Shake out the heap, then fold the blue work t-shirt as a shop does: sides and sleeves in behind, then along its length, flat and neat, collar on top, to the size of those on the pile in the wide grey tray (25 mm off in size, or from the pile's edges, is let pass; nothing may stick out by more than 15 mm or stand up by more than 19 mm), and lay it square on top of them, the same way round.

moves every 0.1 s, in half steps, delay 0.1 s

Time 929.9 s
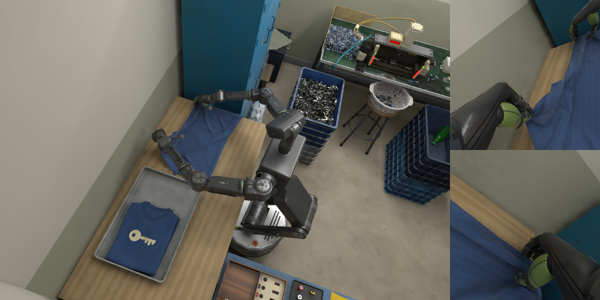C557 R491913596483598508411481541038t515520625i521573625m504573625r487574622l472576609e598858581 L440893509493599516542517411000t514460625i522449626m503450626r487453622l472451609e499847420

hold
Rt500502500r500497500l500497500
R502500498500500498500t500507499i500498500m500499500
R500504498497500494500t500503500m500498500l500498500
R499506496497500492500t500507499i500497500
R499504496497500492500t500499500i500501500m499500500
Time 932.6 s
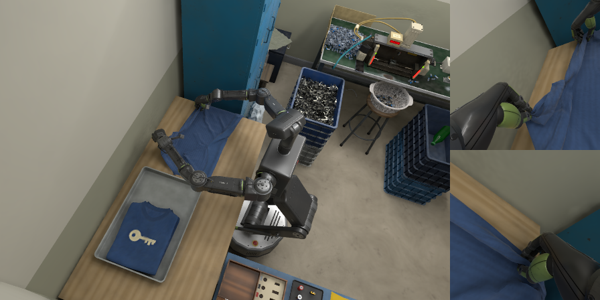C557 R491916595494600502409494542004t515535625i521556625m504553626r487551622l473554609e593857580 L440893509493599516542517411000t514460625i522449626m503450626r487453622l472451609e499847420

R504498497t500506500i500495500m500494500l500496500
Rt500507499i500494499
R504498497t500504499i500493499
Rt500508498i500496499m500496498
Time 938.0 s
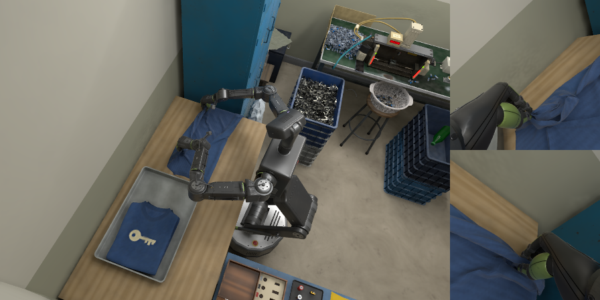C557 R500912592495600502409495542000t514537626i521552626m501552628r487547621l472549609e601855583 L474896500478597513584526453000t514460625i522449626m503450626r487453622l472451609e498845406

R488498502 L535524490503490504500
R490500502 L529524493503492504500
R488500502 L529526491500492502500
R486504502 L527526491500492502500
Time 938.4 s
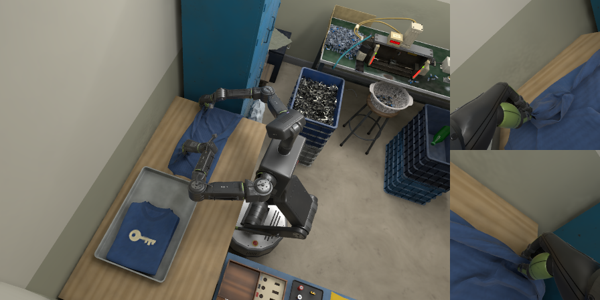C557 R497912593495600502409495542000t514537626i521552626m501552628r487547621l472549609e598856582 L481902499474596513587529459000t514460625i522449626m503450626r487453622l472451609e498849408

R488504502 L527526491500492502500
R490502502 L525524491500492502500
R494498501 L517514495
hold
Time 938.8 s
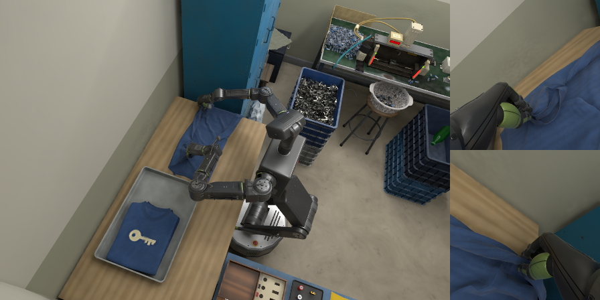C557 R495913594495600502409495542000t514537626i521552626m501552628r487547621l472549609e596856581 L486907498472595512588530464000t514460625i522449626m503450626r487453622l472451609e499853411

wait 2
R502498498
hold
L499498496
hold
L500498498
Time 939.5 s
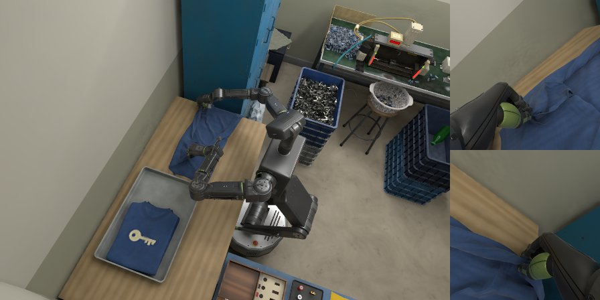C557 R495913594495600502409495542000t514537626i521552626m501552628r487547621l472549609e596856581 L486908497472595511589530464000t514460625i522449626m503450626r487453622l472451609e499853411

hold
hold
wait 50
L504506491502500502500
L508512486
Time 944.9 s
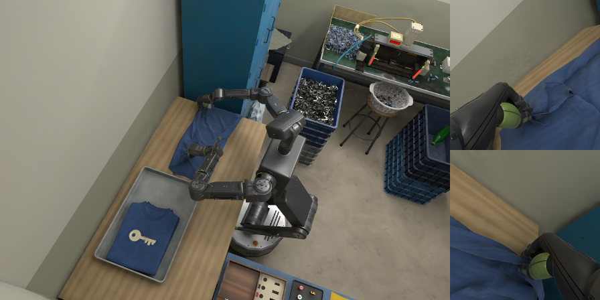C557 R495913594495600502409495542000t514537626i521552626m501552628r487547621l472549609e596856581 L487908497472595512588531465000t514460625i522449626m503450626r487453622l472451609e499854410

L510516486
L510514488
L512516486e501502496
L510514486500500502500t505464482l500499500
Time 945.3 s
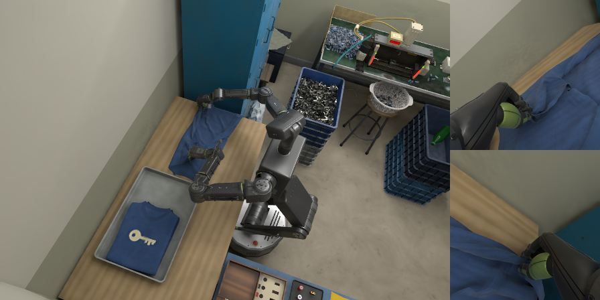C557 R495913594495600502409495542000t514537626i521552626m501552628r487547621l472549609e596856581 L489912495472595512588531465000t514460625i522449626m503450626r487453622l472451609e500855409

L504508491t504475488i498512494m501504497r500495500l499495501
L503504495t502497496i499496499m501491499r500490500l499488501
Lt501513500i499486501m501487500r500478502l500482501
Lt500516500i498484499m501488499r500484501
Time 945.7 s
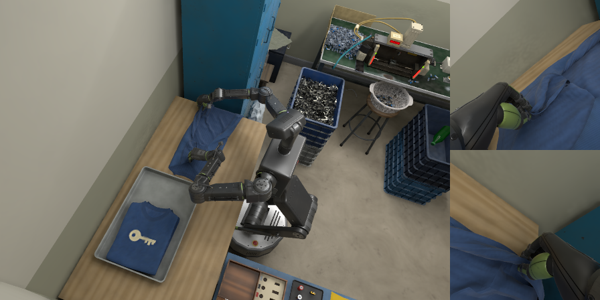C557 R495913594495600502409495542000t514537626i521552626m501552628r487547621l472549609e596856581 L489913494471595512588532465002t515460623i522444626m504443625r487442622l471440610e500856409

Lt500517501i498486499m500488500r500490499l501492499
Lt500507500i499494499m500493500l501496499
Lt500501500i500499500m500497501
Lm500500501
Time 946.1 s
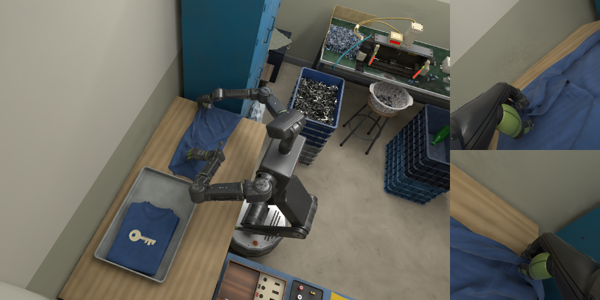C557 R495913594495600502409495542000t514537626i521552626m501552628r487547621l472549609e596856581 L489913494471595512588532465027t515475624i521432625m504432625r487432621l473431609e500856409

Ll500499500
hold
hold
L500500498
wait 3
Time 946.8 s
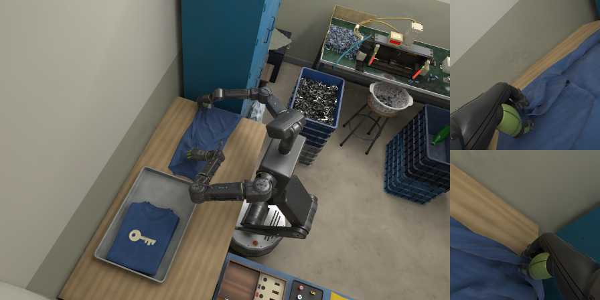C557 R495913594495600502409495542000t514537626i521552626m501552628r487547621l472549609e596856581 L489913494471595512588532465026t515474624i521432625m504433626r487432621l472430609e500856409

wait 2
L504498497
L509494494
L517486491
L521482490
L519482491500500498500
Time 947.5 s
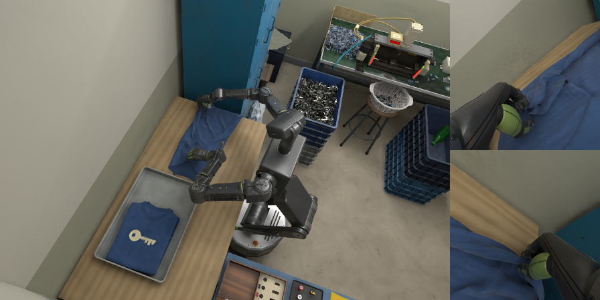C557 R495913594495600502409495542000t514537626i521552626m501552628r487547621l472549609e596856581 L492911493471595512588532465026t515474624i521432625m504433626r487432621l472430609e500856408

L504474489495504493500
L491464485491508485500
L487458484493510483500
L487458484493510481500e496454466
